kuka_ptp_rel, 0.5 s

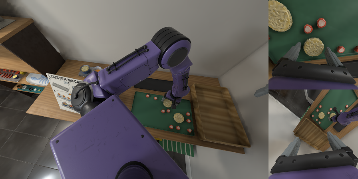R joints 152 30 50 92 -4 -111 79, 468 -161 1278, 0 0 -100, 0 100 0, 94. L joints 120 -16 16 93 -4 -31 59, 473 69 854, -1 0 -100, -32 95 0, 84. Torso joints 818. Base. Head 49 60. Camera 94 50 1517, 33 37 -87, 75 -66 0

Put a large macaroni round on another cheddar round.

R: PTP_REL {A1 0.12, A2 0.06, A3 0.01, A4 0.16, A5 0.01, A6 0.02, A7 0.07}
L: PTP_REL {A1 3.62, A2 1.02, A3 1.12, A4 2.24, A5 0.76, A6 -1.62, A7 0.07}
L: GRIP(64.9)
